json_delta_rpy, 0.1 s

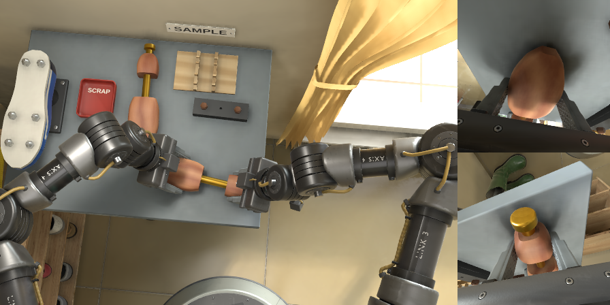R 460 -111 24, 20 46 -87, -91 41 1, 49. L 516 8 24, -20 -42 -88, 91 -41 -1, 70. Base. Camera 255 -38 1286, 22 -6 -97, -20 -98 1

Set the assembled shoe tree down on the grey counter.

{"right": {"position": {"x": -0.2, "y": -0.2, "z": -0.9}, "rotation": {"roll": 0.1, "pitch": -0.2, "yaw": 0.0}, "grip": 0.36}, "left": {"position": {"x": -0.2, "y": 0.1, "z": -1.5}, "rotation": {"roll": 0.2, "pitch": -0.2, "yaw": -0.1}, "grip": 0.55}}
